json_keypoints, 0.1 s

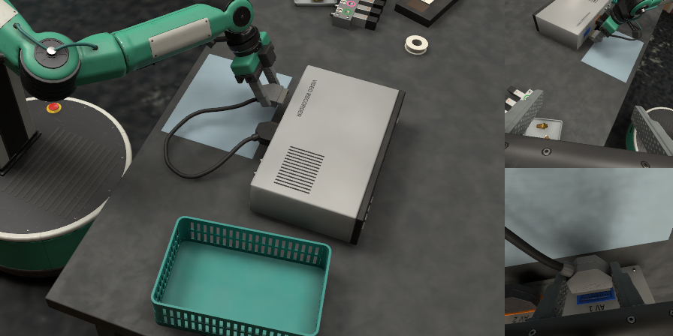R 737 24 57, 45 5 -89, -9 100 1, 51. L 570 409 304, 36 -68 -65, -90 -44 -4, 110. Camera 1109 -971 1096, -24 59 -78, 91 42 4
{"right": {"points": [683.2, 18.4, 164.3, 739.9, -11.5, 56.8, 733.7, 59.2, 57.3]}, "left": {"points": [526.9, 489.9, 381.1, 511.1, 380.6, 301.0, 628.1, 437.2, 306.2]}}

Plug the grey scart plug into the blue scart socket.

{"right": {"points": [686.5, 18.8, 164.2, 742.7, -6.2, 56.8, 737.3, 54.7, 57.1]}, "left": {"points": [526.8, 489.9, 381.2, 511.1, 380.6, 300.9, 628.0, 437.2, 306.3]}}
